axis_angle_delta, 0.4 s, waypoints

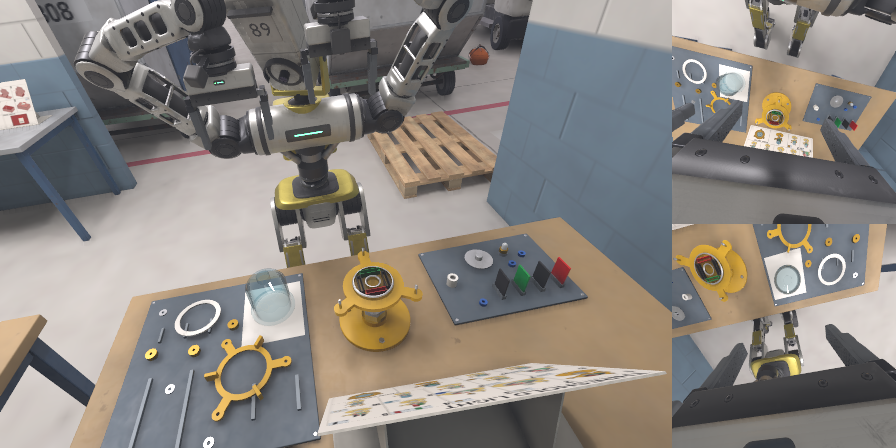R 311 -139 432, 0 0 -100, 0 -100 0, 110. L 269 73 473, 0 0 -100, 0 100 0, 110. Base. Camera 929 -24 676, -78 6 -63, 16 98 -10

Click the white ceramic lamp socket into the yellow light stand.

right position: 1.1 -2.9 -4.7; rotation: 0.27 -0.96 -0.01 0.7
left position: 1.8 2.7 -5.0
base: 0.0 0.0 0.0
